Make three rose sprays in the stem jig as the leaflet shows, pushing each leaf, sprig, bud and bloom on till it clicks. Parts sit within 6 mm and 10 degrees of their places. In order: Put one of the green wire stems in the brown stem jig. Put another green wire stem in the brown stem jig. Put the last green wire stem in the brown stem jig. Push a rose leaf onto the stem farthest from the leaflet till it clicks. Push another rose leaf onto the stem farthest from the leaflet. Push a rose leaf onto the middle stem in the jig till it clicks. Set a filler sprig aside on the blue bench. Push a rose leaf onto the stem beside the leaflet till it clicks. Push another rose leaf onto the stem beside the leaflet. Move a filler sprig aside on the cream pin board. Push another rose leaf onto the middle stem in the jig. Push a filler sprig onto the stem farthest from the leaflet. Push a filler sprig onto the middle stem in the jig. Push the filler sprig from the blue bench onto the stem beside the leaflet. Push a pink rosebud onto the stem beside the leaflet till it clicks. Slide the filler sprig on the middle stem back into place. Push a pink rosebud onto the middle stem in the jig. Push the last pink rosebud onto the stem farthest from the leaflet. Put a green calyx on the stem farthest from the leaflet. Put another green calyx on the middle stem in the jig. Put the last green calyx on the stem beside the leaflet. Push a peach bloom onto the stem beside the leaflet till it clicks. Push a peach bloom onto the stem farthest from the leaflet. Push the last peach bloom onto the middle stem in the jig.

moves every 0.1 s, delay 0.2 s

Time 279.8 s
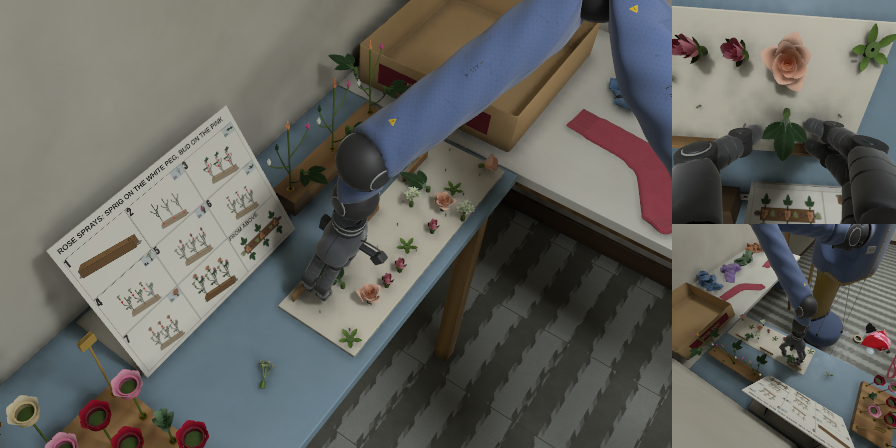C552 R498785444485598511442500419055t500461676i515536678m485539678e596645474

hold
hold
hold
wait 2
R501497500
R501496500
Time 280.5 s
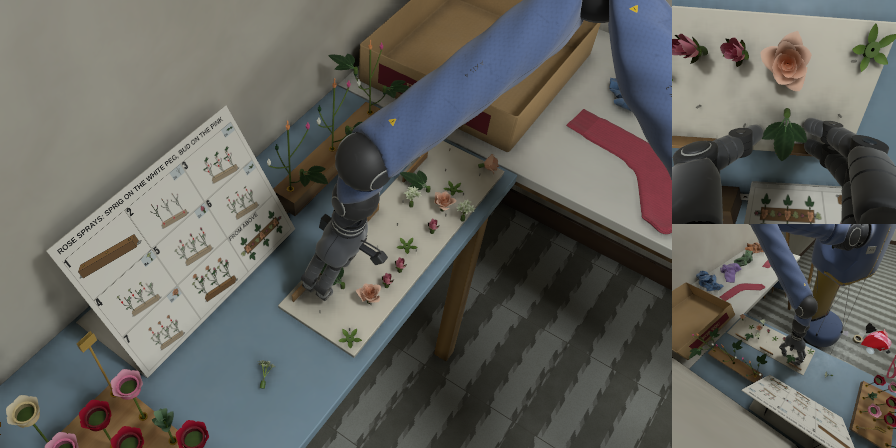C552 R498785444485598511442500419054t500461677i515535678m485539678e596645474

R501493499
R501490499
R501486500
R501481500t500502500
R501480499
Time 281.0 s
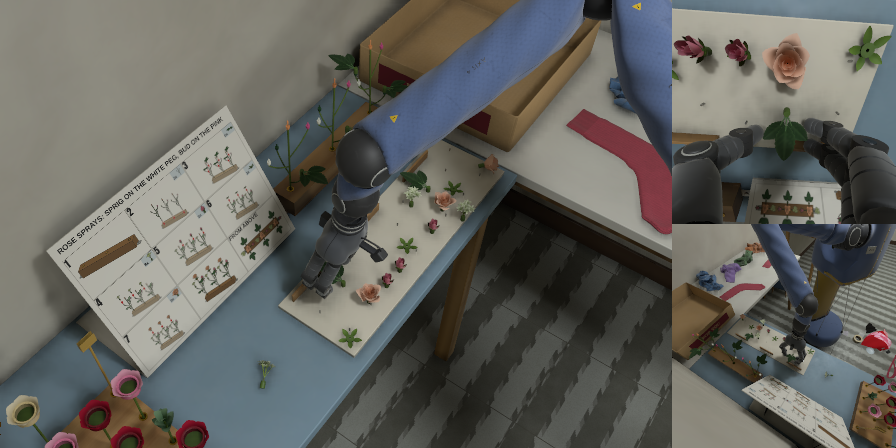C552 R498782444485598511442500419052t500462677i515535678m485538678e597643474

R501483498m500498500
R501488499
hold
Rt500502500i500499501
hold
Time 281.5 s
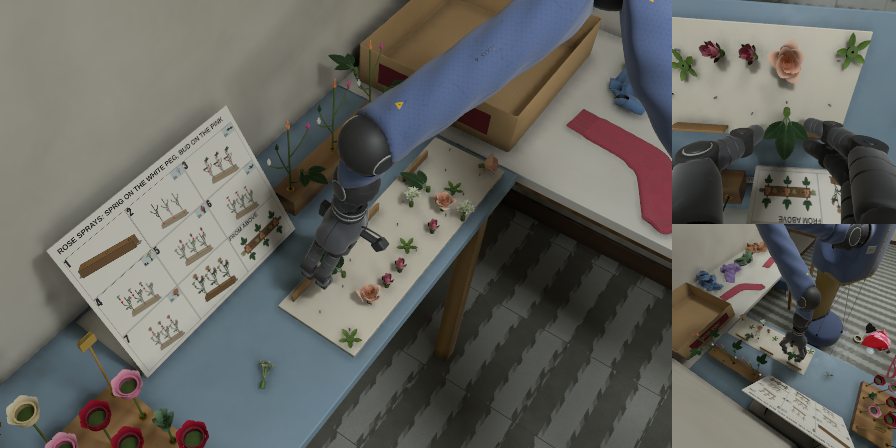C552 R498775444485598511442500419051t500462677i515535678m485537678e599639473

Ri500498500
Rt500502500m500498500
Ri500498500
Ri500499500m500498500
Ri500501500
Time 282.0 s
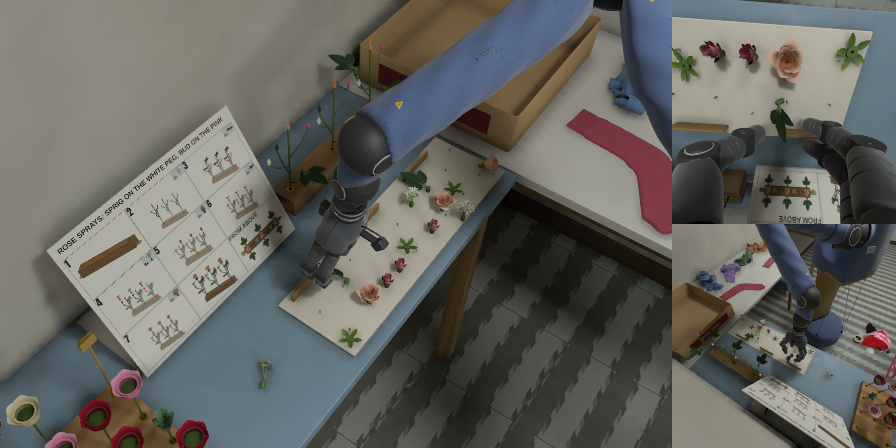C552 R498775444485598511442500419047t500465677i515533678m485535678e599639473

Ri500501500
hold
hold
hold
hold
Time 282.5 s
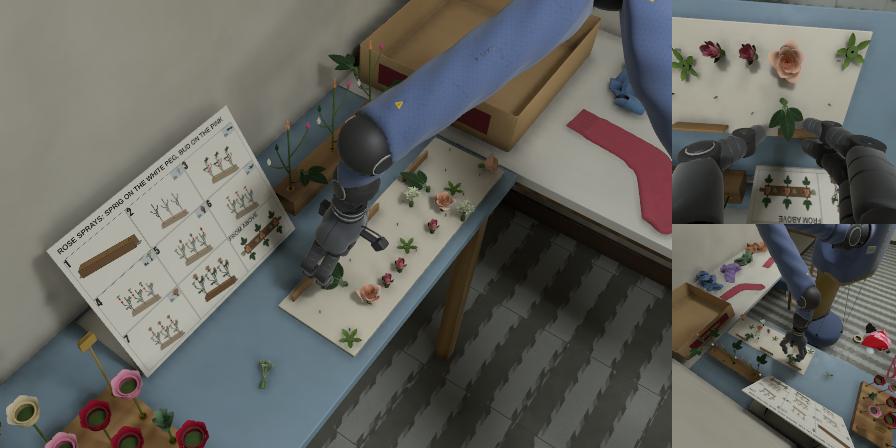C552 R498775444485598511442500419046t500465677i515534678m485534678e599639473

hold
hold
hold
Rt500493500i500507500m500506500
Rt500488500i500511500m500511500
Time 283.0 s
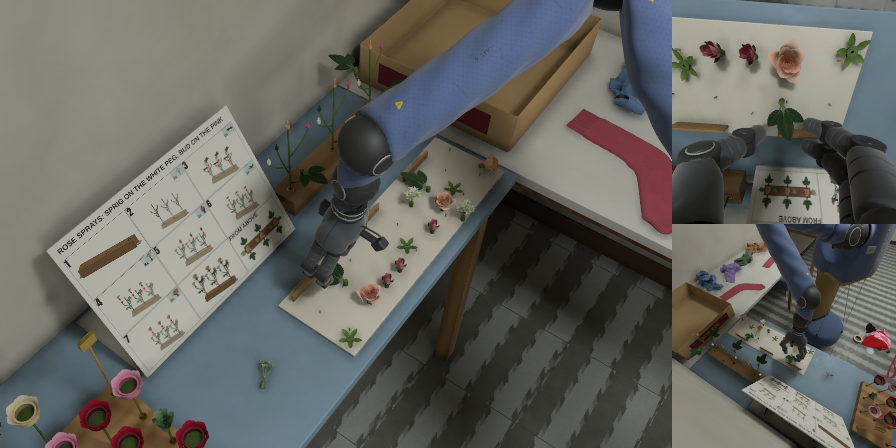C552 R498775444485598511442500419046t500465677i515534678m485534678e599639473

hold
Rt500494500
Ri500503500
hold
hold
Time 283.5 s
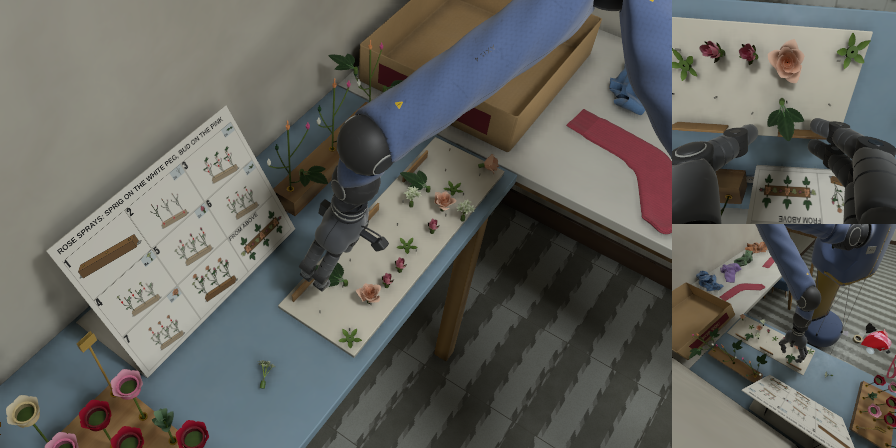C552 R498775444485598511442500419068t500454677i515545678m485545678e599639473

hold
R501498499501498500500
R501498499504492498500
R501498499506488496500
R501499498507487495500
R501499498506489496500e485503496
R502499499504494498500
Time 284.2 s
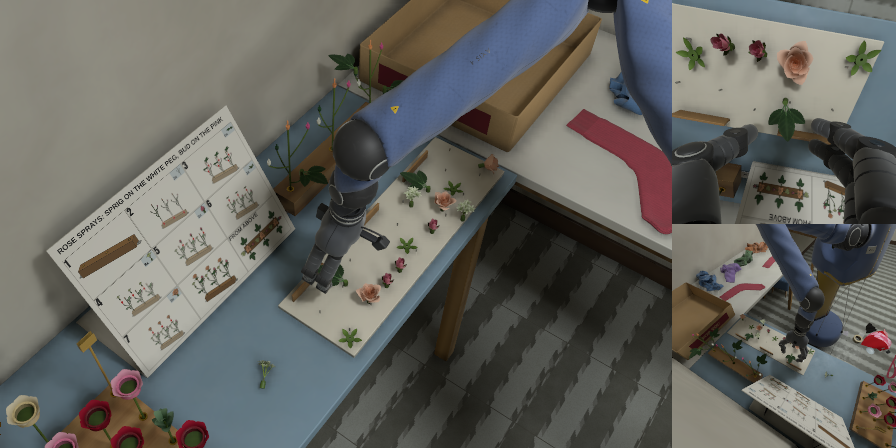C552 R498775444487598516454509412068t500454677i515545678m485545678e595640472

hold
hold
R501498499500500500500
R501500499
R501503499
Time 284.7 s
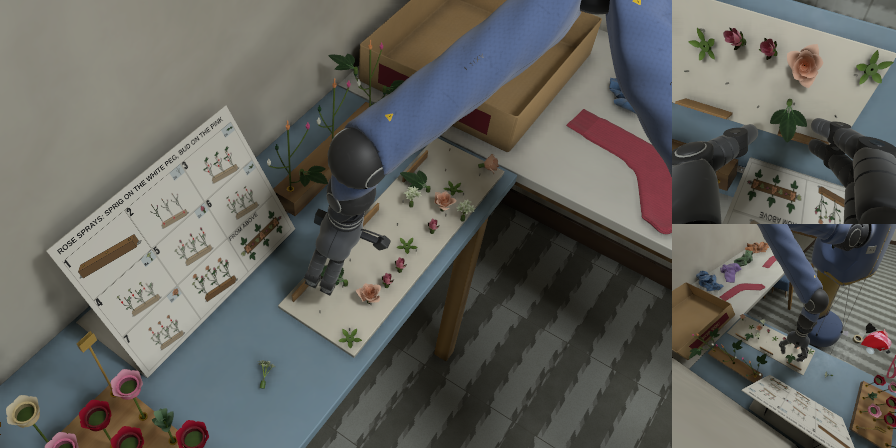C552 R498775444488597519459513410068t500454677i515545678m485545678e593640471

R502508499
R502513499
R502516499
R501514500
R501510500
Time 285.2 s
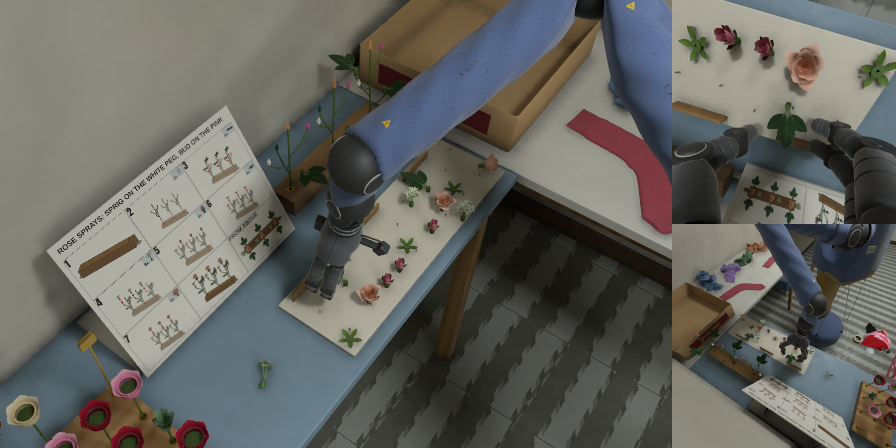C552 R498781444488597519459513410068t500454677i515545678m485545678e592643472

R501506499
R501503499
hold
hold
hold
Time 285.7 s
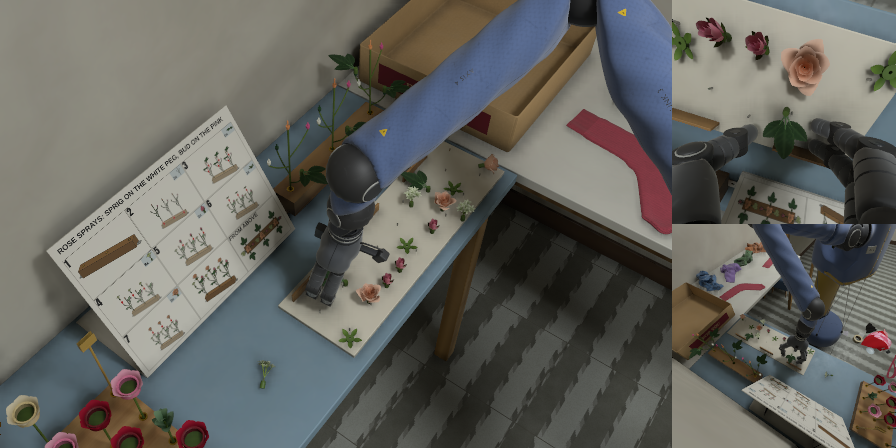C552 R498784444488597519459512410068t500454677i515544678m485545678e591646472

Ri500502501
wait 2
Rt500505500i500496501m500495500
hold
Rt500505500i500495501m500495500
Rt500505500i500495500m500495500
Rt500505500i500495500m500495500
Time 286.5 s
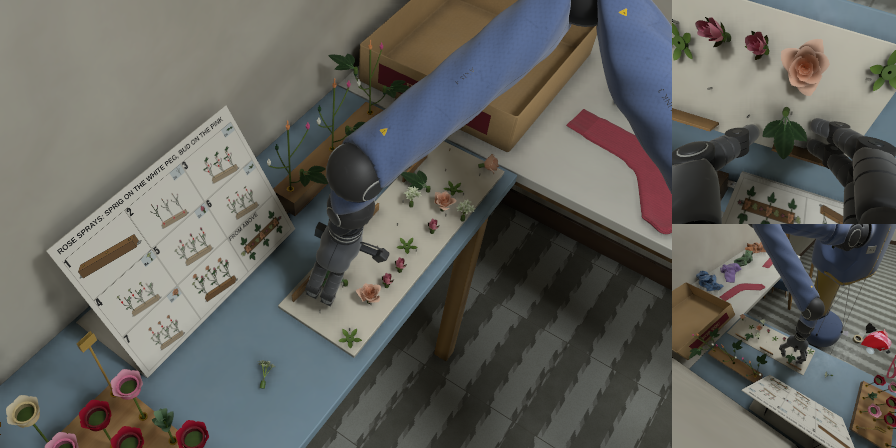C552 R498784444488598518459512409061t500458677i515543678m485541678e591646472

Ri500495500
hold
hold
hold
Rt500502500i500498500m500498500
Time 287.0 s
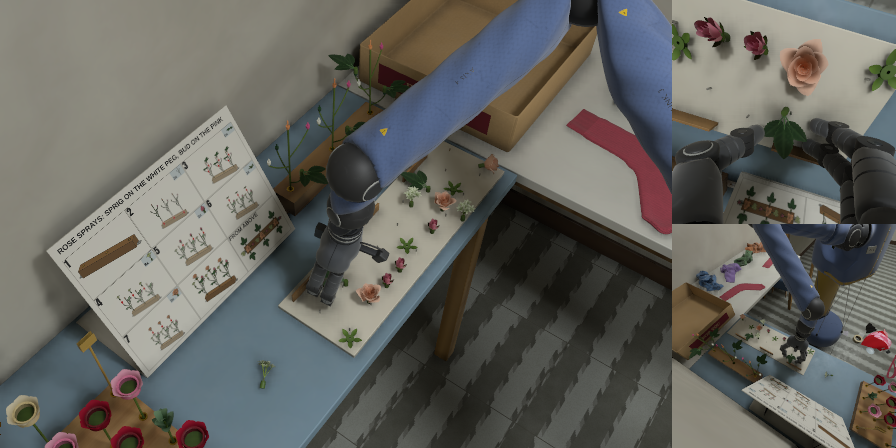C552 R498784444488598518459512409054t500463677i515543678m485536678e591646472

hold
hold
Rt500499500i500494500m500501500
hold
Ri500492500
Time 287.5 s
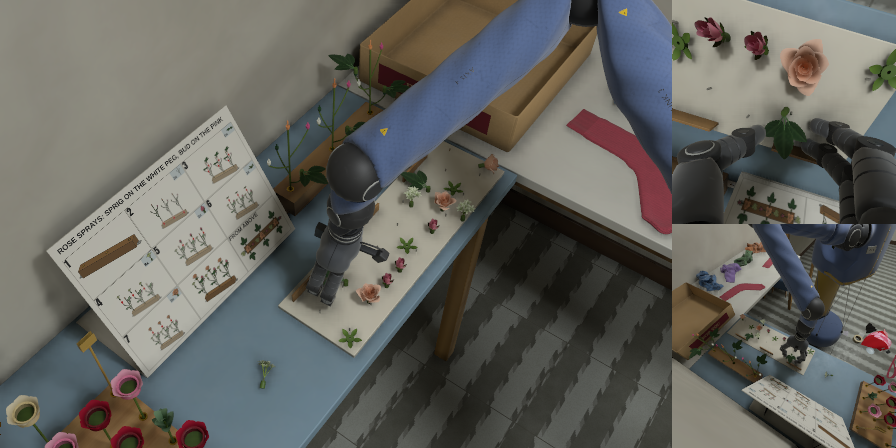C552 R498784444488598518459512409052t500465677i515543678m485534678e591646472

Ri500491500
Ri500490500
Ri500490500
Ri500491500
hold
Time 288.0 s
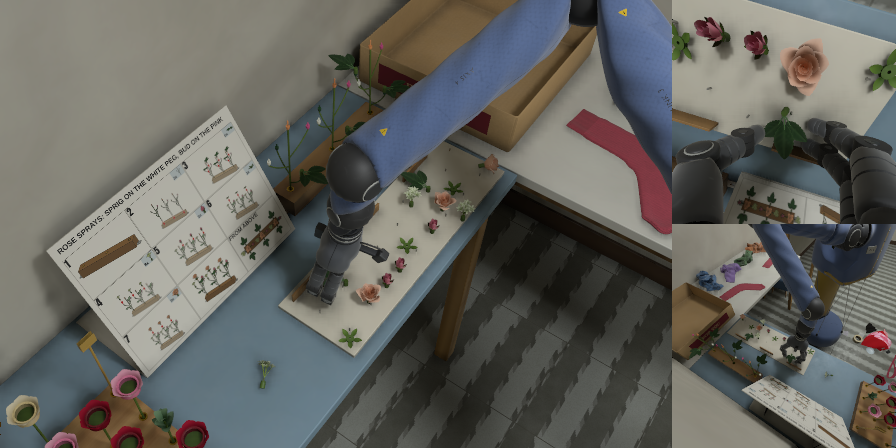C552 R498785444488598518459512410050t500463677i515536678m485536678e591646472

hold
hold
Rt500494500i500504500m500505500
Ri500507500m500506500
Ri500508500
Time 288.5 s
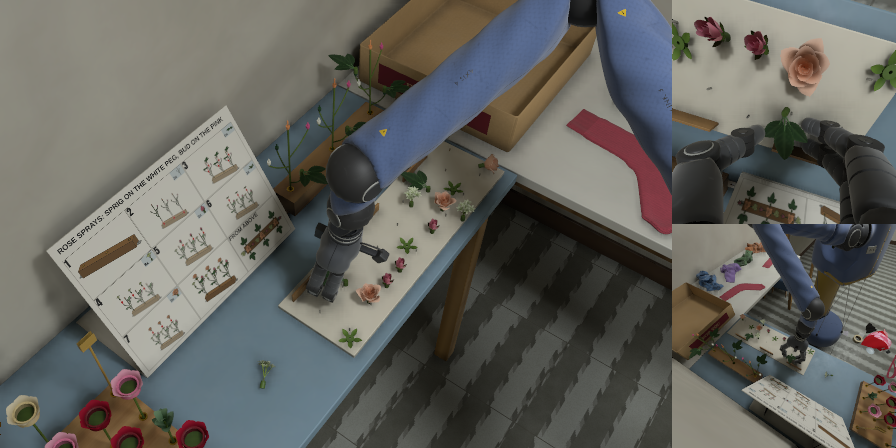C552 R498785444488598519459512410052t500461677i515532678m485538678e591646472

Ri500509500
Rt500499500i500510501
Ri500511501
Ri500510501
Ri500510501
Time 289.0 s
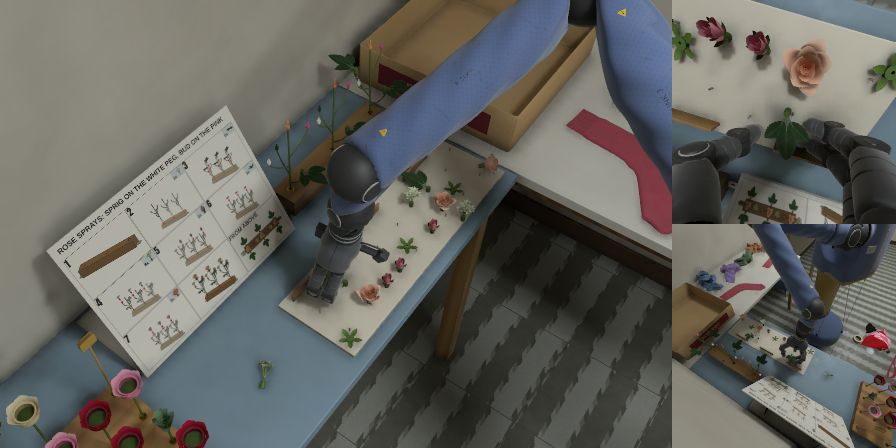C552 R498785444488597519459513410060t500458677i515538677m485541678e591646472

R501500499499500501500i500510501
R501500500496499502500i500510501
R502499500493498503500i500510502
R503499501492498504500i500509502
R503498501494499504500
